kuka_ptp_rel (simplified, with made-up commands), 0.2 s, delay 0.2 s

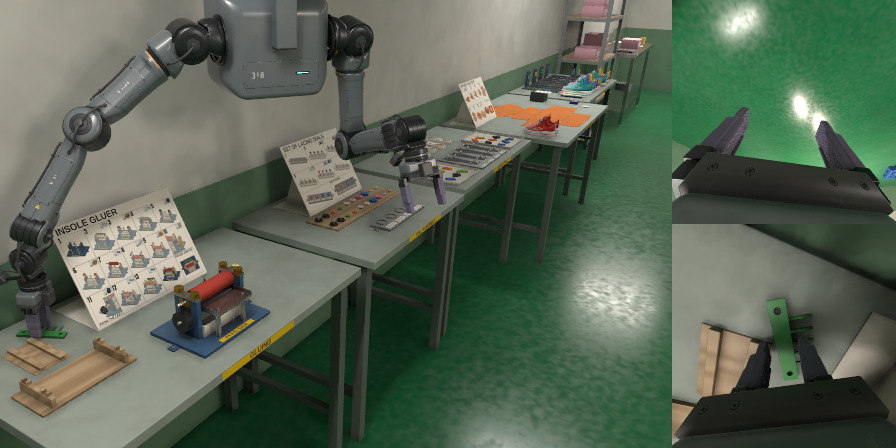R joints -5 57 -47 32 -32 15 -5, 84 -705 26, -3 -2 -100, -86 51 1, 40. L joints -11 6 0 126 1 -95 -1, 416 279 330, 34 8 -94, 2 100 9, 94. Torso joints 716. Base. Camera 1657 -687 908, -81 45 -38, 48 88 2

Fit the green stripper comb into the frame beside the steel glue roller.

R: PTP_REL {A1 0.22, A2 -0.05, A3 -0.05, A4 -0.17, A5 -0.10, A6 0.06, A7 0.07}
R: GRIP(10.0)
L: PTP_REL {A1 0.04, A2 0.00, A3 0.00, A4 -0.05, A5 0.00, A6 0.03, A7 -0.01}
